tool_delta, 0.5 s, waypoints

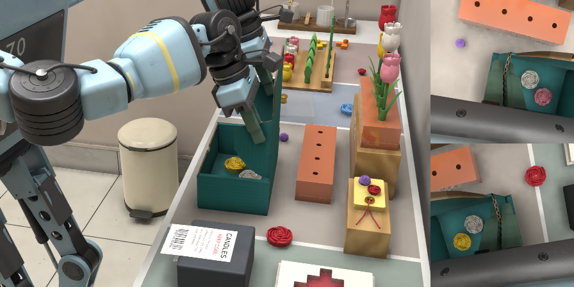R 79 522 908, 39 92 -9, -22 0 -98, 2. L 117 517 1098, 39 92 -8, -20 -1 -98, 2. Base. Camera 1547, 0 51 86, 100 0 0

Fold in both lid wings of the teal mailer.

R488500498500514500498 L487500499499516500498 B500500500
